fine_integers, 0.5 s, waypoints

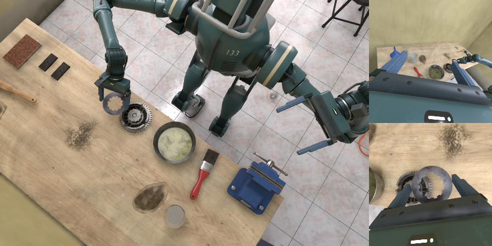R 484 -248 107, 54 14 -83, 26 -97 1, 102. L 321 337 469, 80 -53 -29, -53 -84 6, 110. Camera 621 208 1130, -22 -16 -96, -58 81 0
48416,-24811,10730,-29098,-3880,-8959,10238,32079,33749,46867,21832,-5822,15899,11000

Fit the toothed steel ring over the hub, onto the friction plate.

47147,-18047,8245,-27346,-8150,-8523,9757,32067,33752,46882,21829,-5827,15900,11000
